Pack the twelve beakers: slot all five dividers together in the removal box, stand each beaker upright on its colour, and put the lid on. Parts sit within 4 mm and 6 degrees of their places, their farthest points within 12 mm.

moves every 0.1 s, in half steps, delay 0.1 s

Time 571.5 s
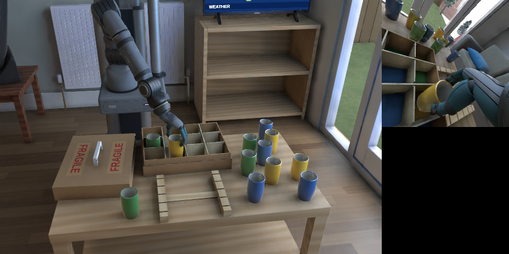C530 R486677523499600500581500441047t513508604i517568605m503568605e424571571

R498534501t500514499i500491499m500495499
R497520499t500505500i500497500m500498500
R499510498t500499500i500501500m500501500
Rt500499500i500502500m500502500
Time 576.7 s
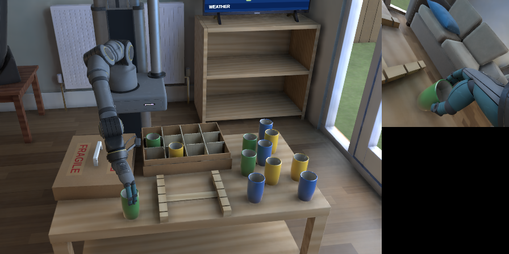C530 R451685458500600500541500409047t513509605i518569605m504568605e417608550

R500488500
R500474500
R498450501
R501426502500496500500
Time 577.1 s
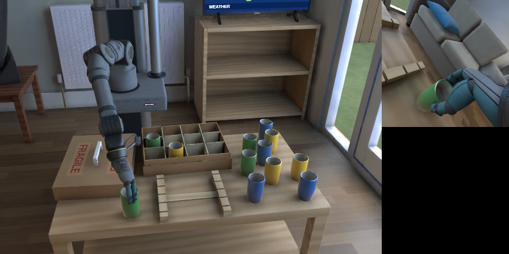C530 R452683458500600500541500409046t513509605i517568606m503568606e417607550

R508400512500490500500
R522390529500484500500
R541398553500480500500
R560418575500478500500e485420541
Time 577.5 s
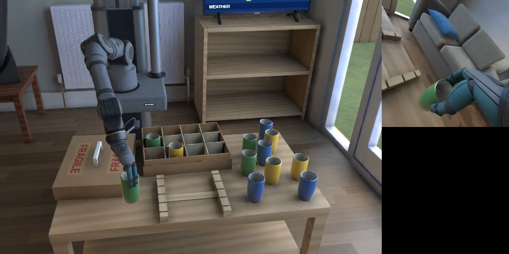C530 R454668461500600499546500411046t513509605i517568606m503568606e415598553

R573444591502476499500t500518497
R579462599502476499500
R582476604502476499500
R585484605502478499500
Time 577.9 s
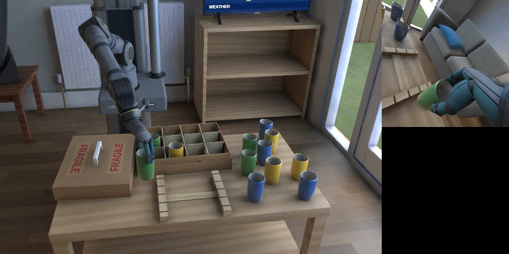C530 R465658476500600499557500418046t513509604i517568606m503568606e413585560

R585492605502480499500
R585496605502480499500
R585498605500480500500
R585498605500480500500
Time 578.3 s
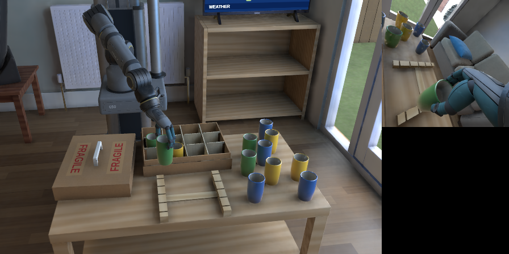C530 R478657491500600500566500425046t513509604i517568606m503568606e417576567

R585500605500480500500
R585500605502480499500
R582502604502478499500
R579502599502478499500
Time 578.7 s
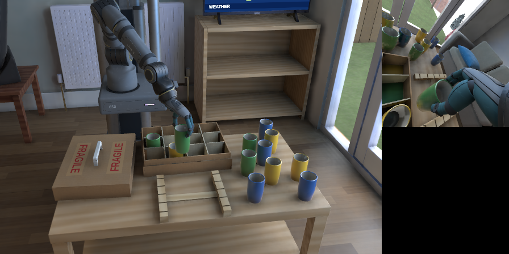C530 R494657512500600499575499434046t513509604i517568606m503568606e423570573

R564506582
R549508561500490500500
R526508534
hold
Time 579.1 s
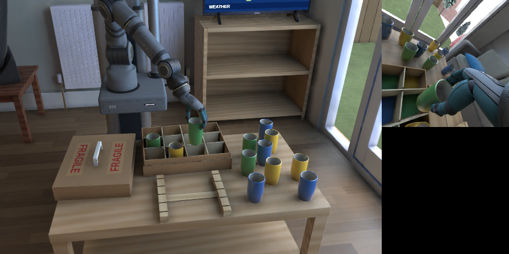C530 R504658525500600500581500441046t513509604i517568606m503568606e429567577

hold
hold
R500518500
R500542500
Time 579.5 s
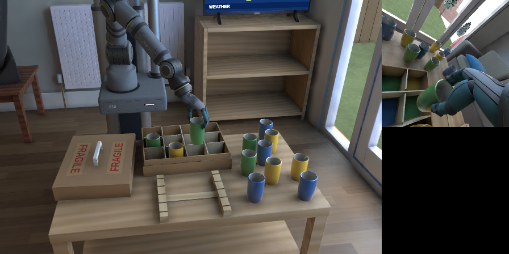C530 R505659526500600500581500441046t513509604i517568606m503568606e430567578

R500576500502500499500
R499596498
R499602498
R497594499
